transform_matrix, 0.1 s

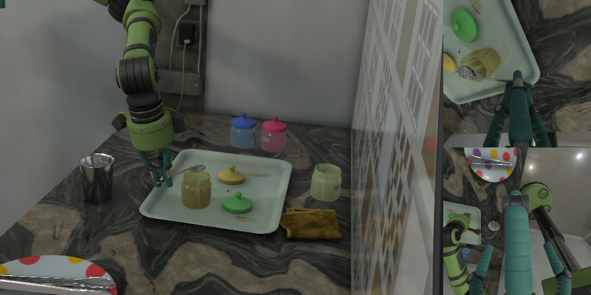R 475 40 437, 0 0 -100, 0 -100 0, 102. L 500 373 92, -1 25 -97, 71 -68 -18, 14. Camera 1416 -116 594, -76 52 -38, 55 84 5
right matrix: 1.000 0.000 0.000 0.475 0.000 -1.000 0.000 0.040 0.000 0.000 -1.000 0.437; gripper: 0.102
left matrix: 0.707 0.707 -0.014 0.500 0.688 -0.682 0.248 0.373 0.166 -0.185 -0.969 0.092; gripper: 0.014

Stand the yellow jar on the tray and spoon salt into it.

left matrix: 0.701 0.712 0.030 0.500 0.708 -0.701 0.082 0.374 0.079 -0.036 -0.996 0.101; gripper: 0.000
